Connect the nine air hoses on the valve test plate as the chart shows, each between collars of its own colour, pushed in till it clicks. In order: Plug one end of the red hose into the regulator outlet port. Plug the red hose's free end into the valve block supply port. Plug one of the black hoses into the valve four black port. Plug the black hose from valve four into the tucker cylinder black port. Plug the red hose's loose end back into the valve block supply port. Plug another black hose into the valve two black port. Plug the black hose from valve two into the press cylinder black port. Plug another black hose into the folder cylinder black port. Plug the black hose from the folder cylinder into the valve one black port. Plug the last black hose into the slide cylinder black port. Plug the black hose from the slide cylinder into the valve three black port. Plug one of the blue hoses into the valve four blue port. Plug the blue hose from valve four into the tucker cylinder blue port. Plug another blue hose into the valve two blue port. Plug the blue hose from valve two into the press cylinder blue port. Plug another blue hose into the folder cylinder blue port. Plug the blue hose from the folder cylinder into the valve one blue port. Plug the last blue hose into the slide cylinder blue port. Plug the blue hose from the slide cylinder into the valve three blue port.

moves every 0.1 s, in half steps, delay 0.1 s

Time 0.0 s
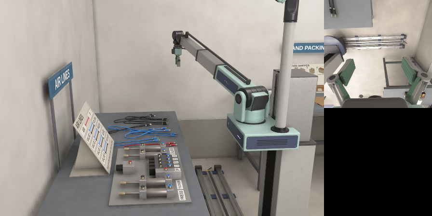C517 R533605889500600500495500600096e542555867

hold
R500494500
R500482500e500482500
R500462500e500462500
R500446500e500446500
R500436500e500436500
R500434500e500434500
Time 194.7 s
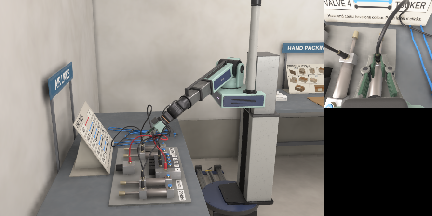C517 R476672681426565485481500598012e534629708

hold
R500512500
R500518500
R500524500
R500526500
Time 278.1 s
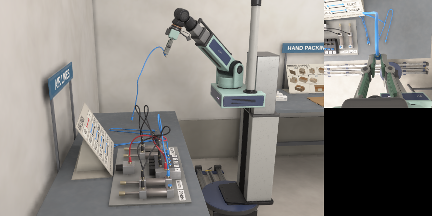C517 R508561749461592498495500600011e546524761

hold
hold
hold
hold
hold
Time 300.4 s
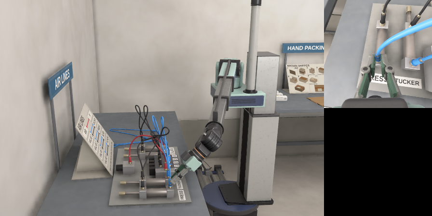C517 R511673565429569486480500598011e558630597

R500528500
R500530500
hold
R500520500
R500508500
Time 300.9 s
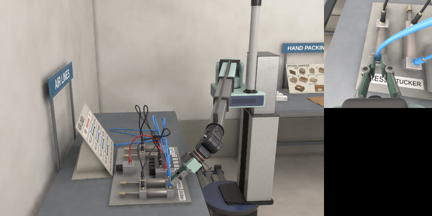C517 R511674565429568485480500598011e558632597

R500498500
R500496500
hold
hold
R501498501
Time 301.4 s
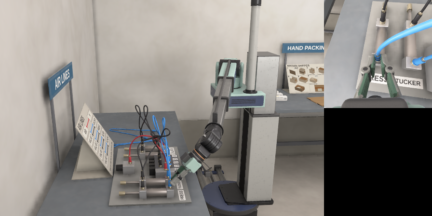C517 R511674565430570486480500598011e557630597

R501500501499500501514
hold
hold
hold
hold
hold
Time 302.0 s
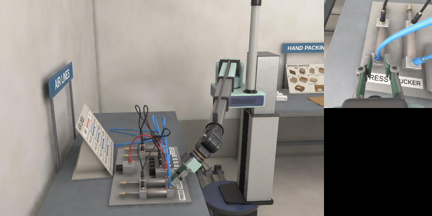C517 R511674565429569486480500598026e558631597

R503498500
R520482508501502499500
R539464520
R555446549501504493500
R563440579501508490500
R557444606502512486500
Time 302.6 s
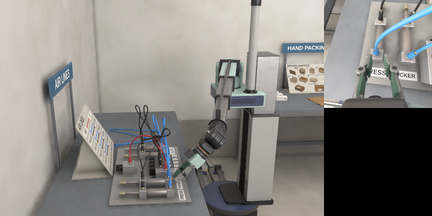C517 R518668570431571487482500598026e564622603

R549456623502514483500
R538466632504514481500
R529476635502516480500
R524484638502516480500
R517490640502516480500
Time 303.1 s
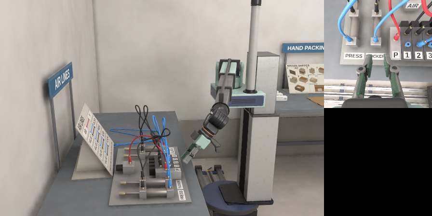C517 R527659597439579495492500600026e568611626

R513494641502516480500
R510496641501516479500
R506500643501516479500
R501500641499516477500
R499502642499518477500
